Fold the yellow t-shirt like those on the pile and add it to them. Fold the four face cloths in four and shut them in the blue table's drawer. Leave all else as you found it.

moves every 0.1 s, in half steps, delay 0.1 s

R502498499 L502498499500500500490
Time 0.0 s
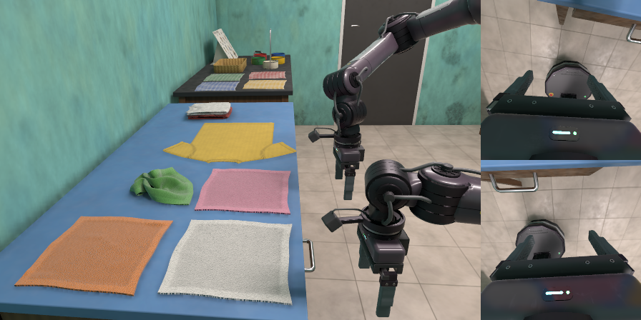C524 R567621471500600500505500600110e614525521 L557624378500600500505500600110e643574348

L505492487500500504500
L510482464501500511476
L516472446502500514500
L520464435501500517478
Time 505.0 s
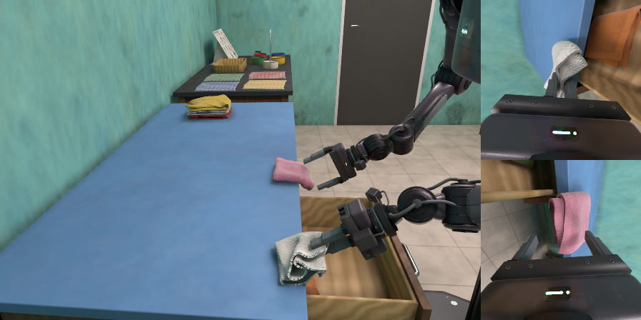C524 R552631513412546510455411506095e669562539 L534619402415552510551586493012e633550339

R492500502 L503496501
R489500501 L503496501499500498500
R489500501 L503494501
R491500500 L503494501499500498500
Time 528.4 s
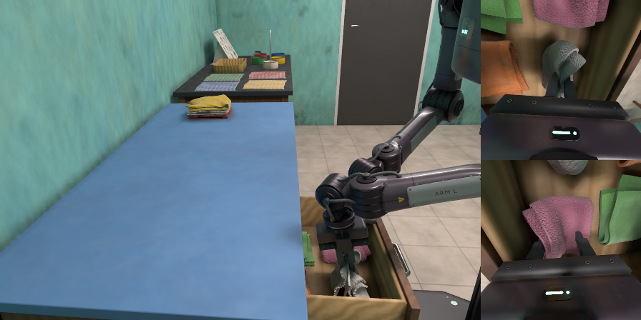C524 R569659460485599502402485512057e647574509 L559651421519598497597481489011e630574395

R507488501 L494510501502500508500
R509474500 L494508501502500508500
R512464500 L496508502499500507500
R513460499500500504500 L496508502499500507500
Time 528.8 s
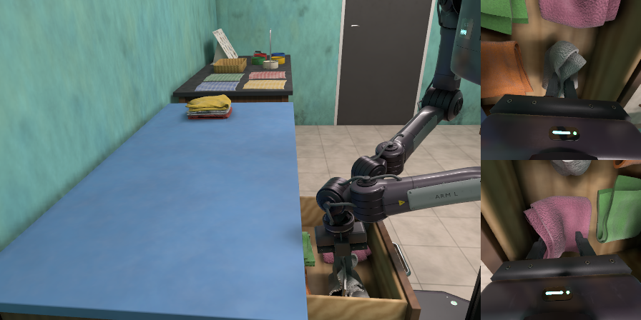C524 R571655460483598502402483512057e649574512 L557653421515599498598485489011e630574393

R509462500 L496508502
R506468499501500502500 L498506501502500504500
R505474502501500502500 L496504500500500504500
R504484500 L498504501
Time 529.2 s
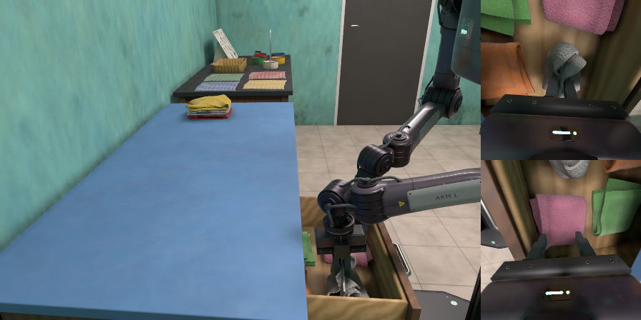C524 R572647460481598503403481512057e650573516 L557655421512599499599488488011e630574392

hold
hold
L502498499
hold
R503498501
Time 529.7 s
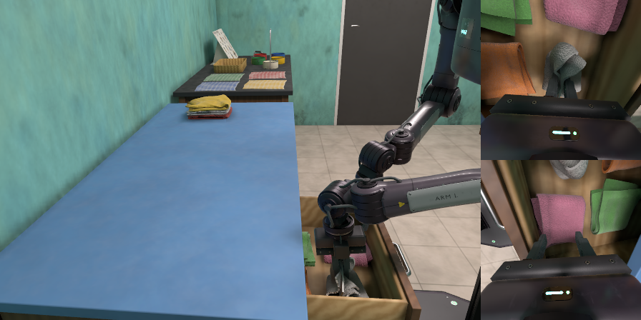C524 R573646460480598503403480512057e650573517 L556655421512599498599488488011e630574392

R501486502
R502474503
R502464503
R502456503
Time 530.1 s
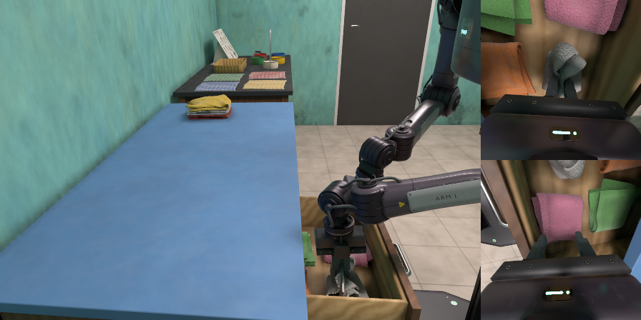C524 R573641461480598503403480512057e650573519 L556655421512599498599488488011e630574392

R501450506499500503500
R501448506
R500448509
R500446512501500502500
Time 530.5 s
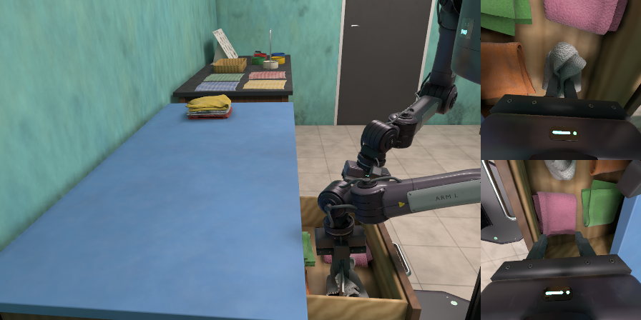C524 R573630462479598502403479512057e649572523 L556655421512599498599488488011e630574392

R498446513
R498450513501500502500
R496452514500500504500
R497456515
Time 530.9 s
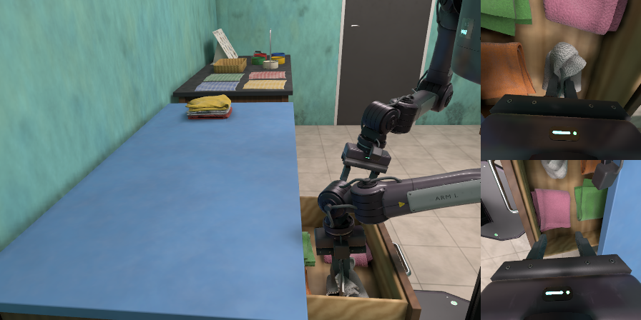C524 R572619465477597503403477512057e648571527 L556655421512599498599488488011e630574392

R498464513501500502500
R500472509
R500482504
hold
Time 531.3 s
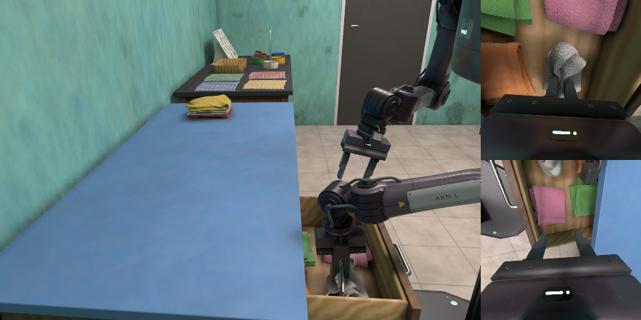C524 R571613467476597503404476512057e647570529 L556655421512599498599488488011e630574392

hold
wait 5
L498500501501500502500
L496502500501500506500
L493506499502500508500
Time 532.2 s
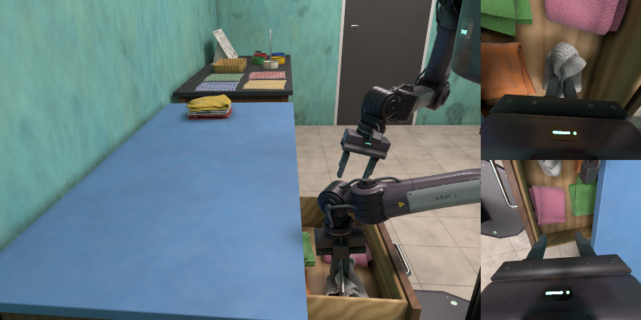C524 R571613467476597503404476512057e647570529 L556656421510599498599489488011e630574391

L491508500501500511500
L491506500502500512500
L491504500501500511500
L494504501502500508511
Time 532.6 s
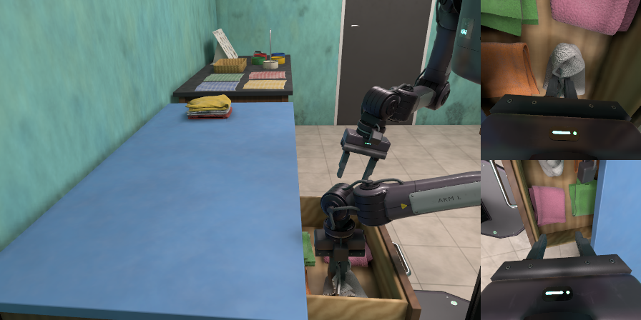C524 R571613467476597503404476512057e647570529 L554657422504600500599496488011e630574389

hold
hold
hold
L502500499499500503518
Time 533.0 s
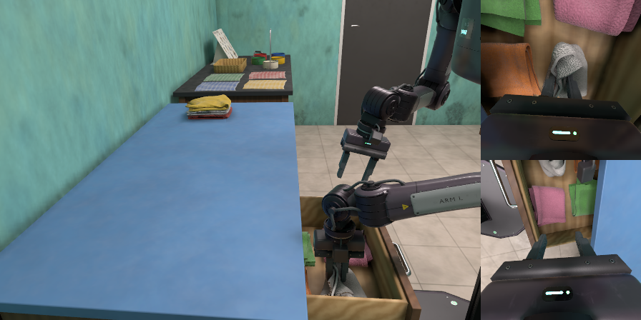C524 R571613467476597503404476512057e647570529 L553658422502600500599498488022e630574388

hold
L500498500500500504500
R502498499 L497498502501500506500
L496498500501500506500
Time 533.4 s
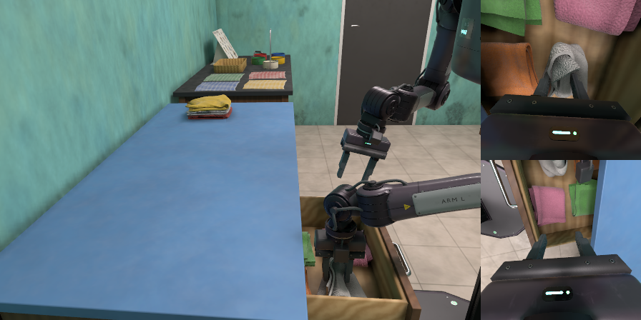C524 R571613467476597503404476512057e647570529 L553658422499600500599501488040e631574387

L494498501502500508500
L492498502501500511500
L489500501501500513500
L487500501502500517500
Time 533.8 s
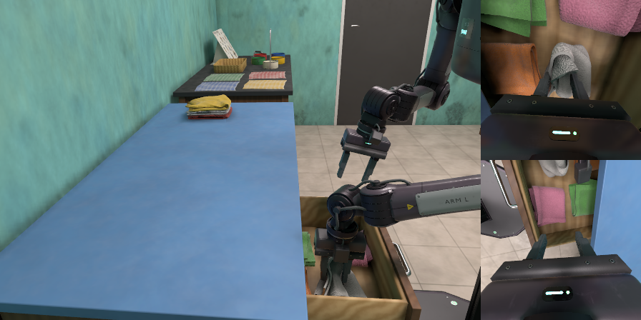C524 R571612467476597503404476512057e647570529 L551658422491600501599509489040e632573383

L486498503503500519500
L486498503503500521500
L485498502503500521500
L485498502503500521500
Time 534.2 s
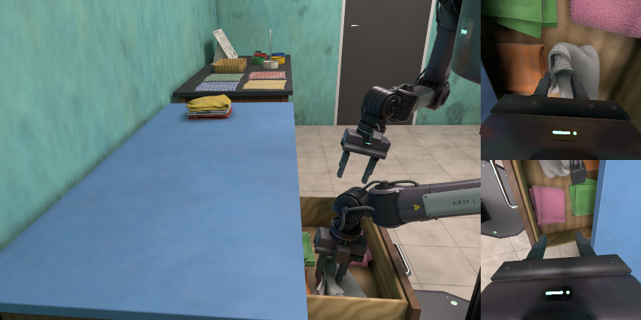C524 R571612467476597503404476512057e647570529 L547658422476597503596524489040e633572377

L485498502503500521500
L485500502503500521500
L485500502502500520500
L488498502502500520500
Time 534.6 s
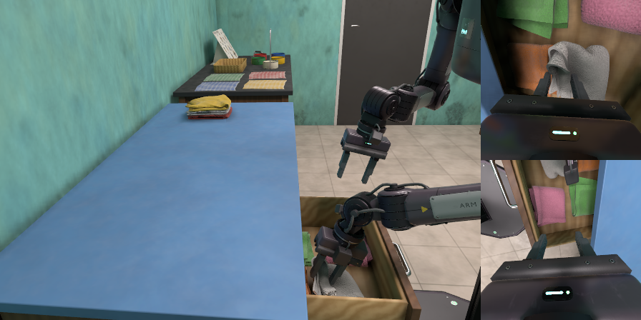C524 R571612467476597503404476512057e647570529 L544658423462592505592539489040e633571373

L486498503502500520500
L488500502502500517500
L488498500502500515500
L493498499502500512500
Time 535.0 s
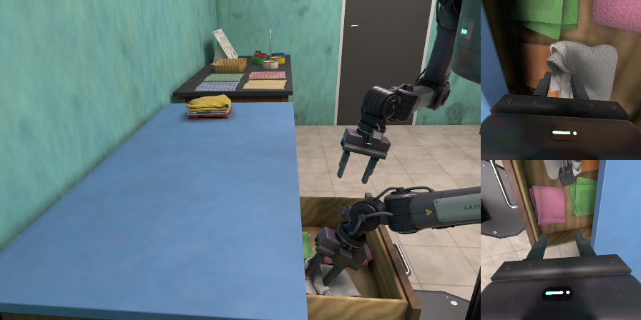C524 R571612467476597503404476512057e647570529 L540658423450586506586551490040e633571371

L497498502501500506500
hold
hold
hold
L497498495500500504494
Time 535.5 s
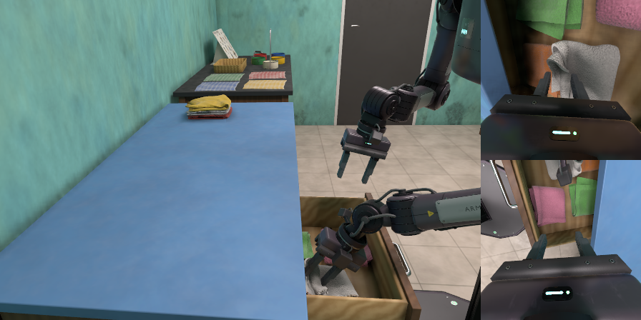C524 R571612467476597503404476512057e647570529 L540658423448585507584553490040e633571371

L492498490501500511490
L489500488501500513500
L486500487502500515490
L482500487501500518500
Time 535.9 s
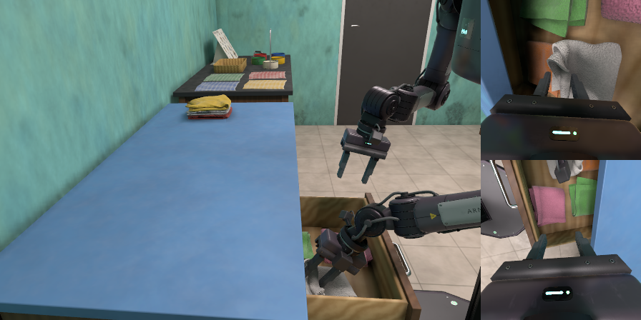C524 R571612467476597503404476512057e647570529 L538658421441581507580559491039e633570370

L484500491501500518487
L485500494502500515500
L486500496502500512500
hold
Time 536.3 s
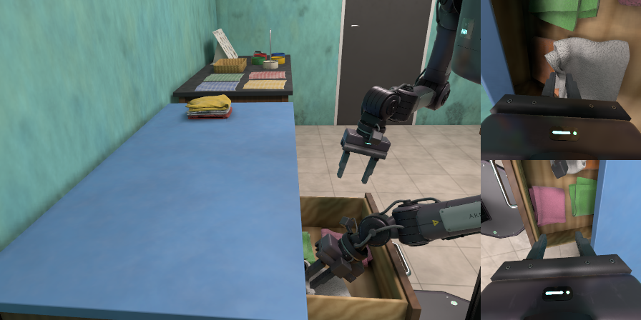C524 R571612467476597503404476512057e647570529 L534658419432573508572568491020e633570370

hold
hold
L502490499
L502482499499500498500
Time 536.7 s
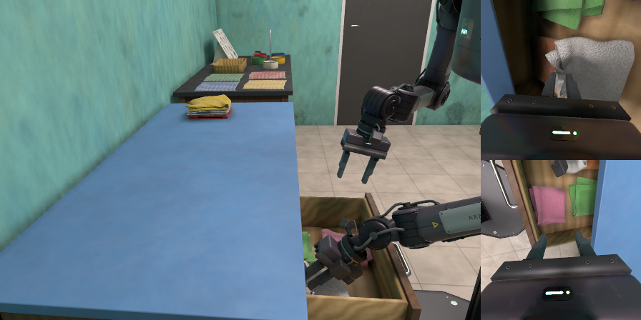C524 R571612467476597503404476512057e647570529 L533658419431572508571570492020e633570370

L502478499498500497500
L504476500
L510476501500500496500
L514480501500500491494
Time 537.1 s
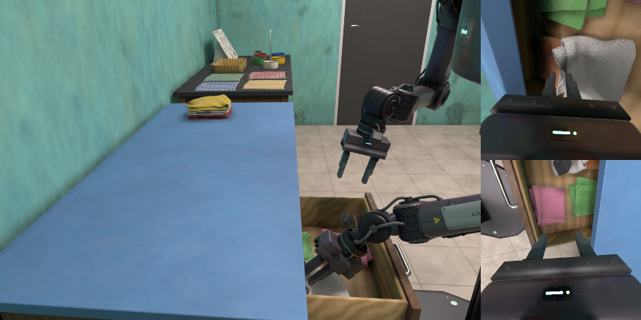C524 R571612467476597503404476512057e647570529 L534653419432573508573568491020e634569367

L522484502498500485500
L529490502497500481480
L531498503498500480500
L531506503498500480500
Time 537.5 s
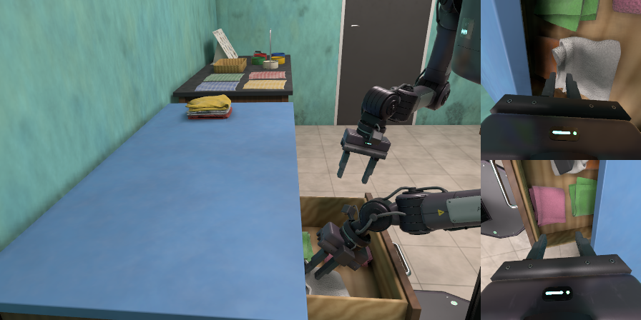C524 R571612467476597503404476512057e647570529 L539650419442581506580559490019e636568365

L526514502498500483500
L520518503498500485500
L513522502498500488500
L508526502499500489500
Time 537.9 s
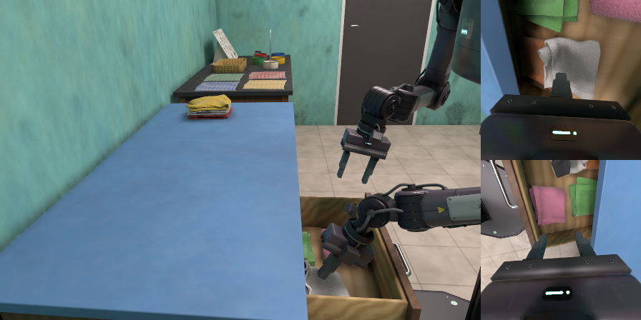C524 R571612467476597503404476512057e647570529 L544654420452588506587548490000e636569367

L505528502499500489500
L503524501500500491500
L501520502499500494500
L501518502499500494500
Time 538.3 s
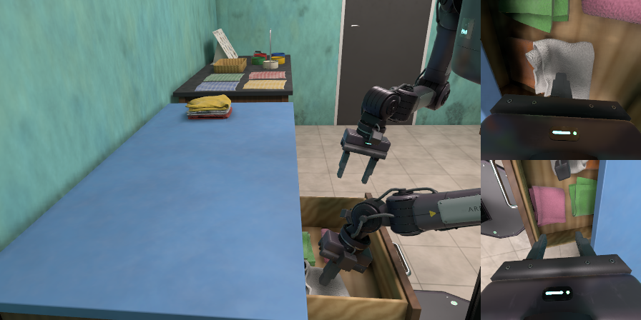C524 R571612467476597503404476512057e647570529 L544660420459591505590541489000e633570371

L503510501
hold
hold
hold
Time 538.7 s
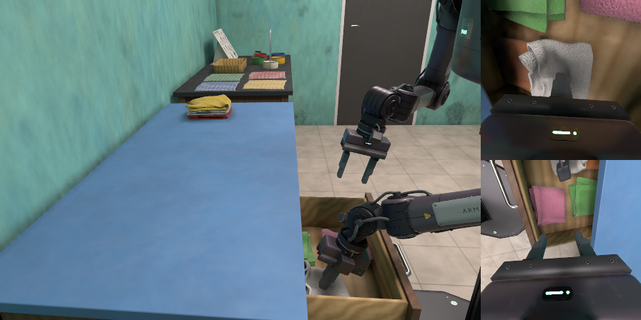C524 R571612467476597503404476512057e647570529 L545662420461592504591539489000e633571372

hold
hold
L500500500
L499500498
hold
L500498500
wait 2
L500502500
L500510500
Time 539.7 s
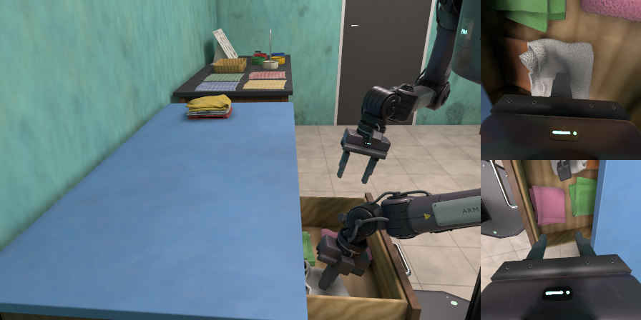C524 R571612467476597503404476512057e647570529 L544662420461592504591539489000e632571372

L503512501
L503508501
hold
L503500501
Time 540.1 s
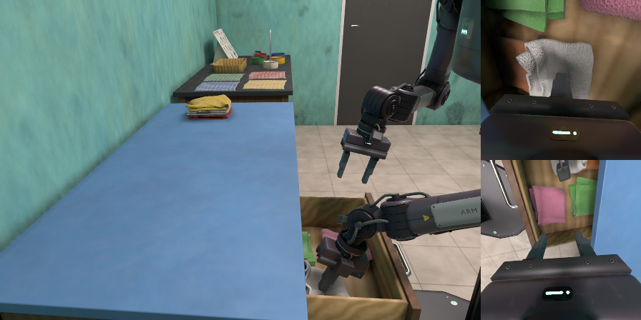C524 R571612467476597503404476512057e647570529 L544663420461592504591540489000e632571372

hold
hold
hold
L506502499501500497500
L512502498500500496500
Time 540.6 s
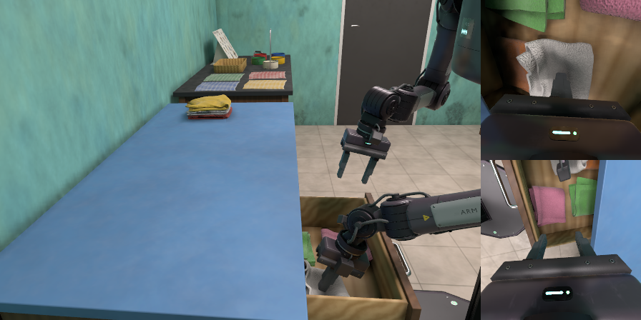C524 R571612467476597503404476512057e647570529 L544663420461592504591539489000e632571372

L518502499499500494500
L520502498499500494500
L522502499500500491500
L524504498500500491500
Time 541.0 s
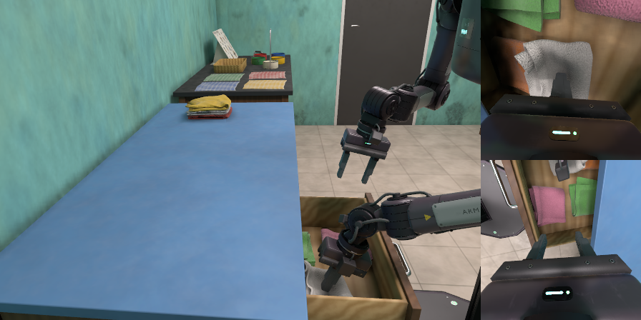C524 R571612467476597503404476512057e647570529 L547663420465593504593536489000e633571372

L526502497500500491500
L526502497499500489500
L526502497500500491500
L524502498500500491500
